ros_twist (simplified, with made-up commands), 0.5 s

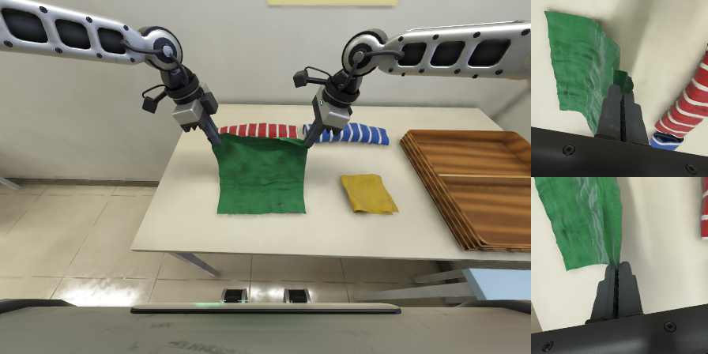R 461 -114 171, 1 26 -97, 100 -4 0, 2. L 468 131 172, -1 -26 -97, 100 -4 0, 2. Base. Head 0 54. Camera 113 0 494, 58 0 -81, 0 -100 0

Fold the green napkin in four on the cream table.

right_twist: {linear: {x: 0.079, y: -0.003, z: -0.058}, angular: {x: 0.00, y: 0.00, z: 0.00}}
right_gripper: {position: 0.000}
left_twist: {linear: {x: 0.078, y: -0.003, z: -0.058}, angular: {x: 0.00, y: 0.00, z: 0.00}}
left_gripper: {position: 0.001}
cmd_vel: {linear: {x: 0.000, y: 0.000}, angular: {z: 0.000}}
head: {pan: 0.00, tilt: 0.00}
